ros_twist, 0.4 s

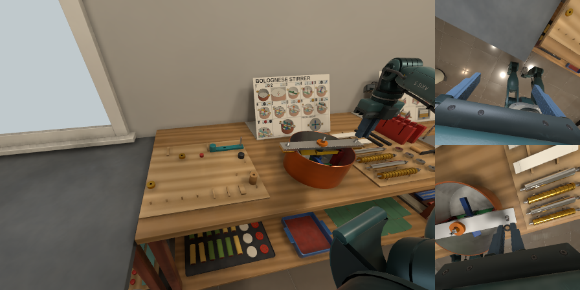R 357 -705 165, 0 1 -100, -33 -94 -1, 14. L 291 248 310, 0 0 -100, 0 -100 0, 110. Base. Head -24 36. Camera 109 -36 479, 74 -33 -59, -41 -91 0

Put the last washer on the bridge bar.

right_twist: {linear: {x: 0.021, y: -0.016, z: -0.033}, angular: {x: 0.00, y: 0.00, z: 0.00}}
right_gripper: {position: 0.007}
left_twist: {linear: {x: 0.000, y: 0.000, z: 0.000}, angular: {x: 0.00, y: 0.00, z: 0.00}}
left_gripper: {position: 0.110}
cmd_vel: {linear: {x: 0.000, y: 0.000}, angular: {z: 0.000}}
head: {pan: 0.00, tilt: 0.00}
